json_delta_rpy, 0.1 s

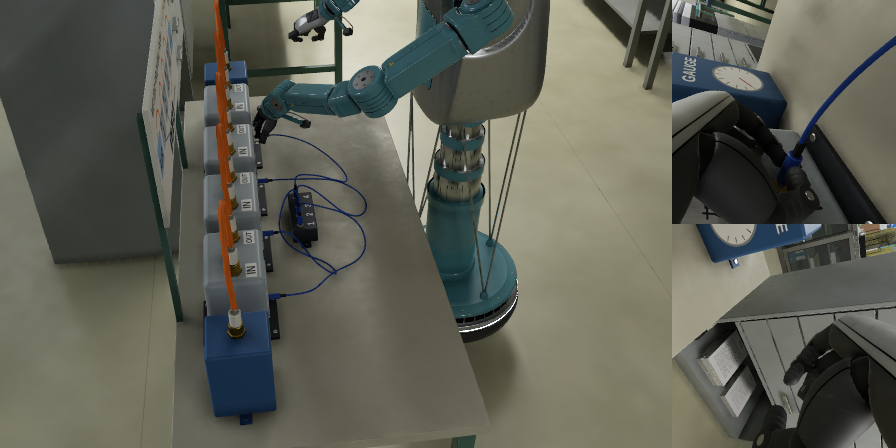R 402 -360 172, 0 -55 -84, 100 1 0, 13, tips 18 27 106, 17 67 107, 6 44 74. L 584 -16 57, 47 2 -88, -3 100 1, 3, tips 26 -34 105, 19 -59 108, 6 -45 63. Base. Camera 591 1781 1204, -10 -77 -63, -99 13 -1

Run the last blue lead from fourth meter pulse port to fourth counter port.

{"right": {"grip": 0.13}, "left": {"grip": 0.11, "thumb": {"thumb_x": -2.2, "thumb_y": 3.0, "thumb_z": 0.0}, "index": {"index_x": -0.5, "index_y": -2.2, "index_z": 0.0}, "middle": {"middle_x": 0.0, "middle_y": -0.5, "middle_z": 2.0}}}
